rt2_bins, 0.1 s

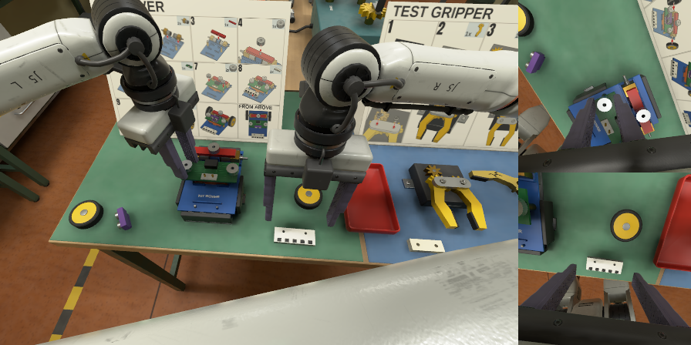R 297 -120 78, -16 5 -99, -29 -96 -1, 98. L 446 74 80, 0 0 -100, 84 -54 0, 33. Base. Head -11 56. Camera 140 -14 471, 55 -11 -83, -20 -98 0

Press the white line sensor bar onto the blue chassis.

0 128 128 128 128 128 128 59 128 128 128 128 128 150 255 128 128 128 128 128
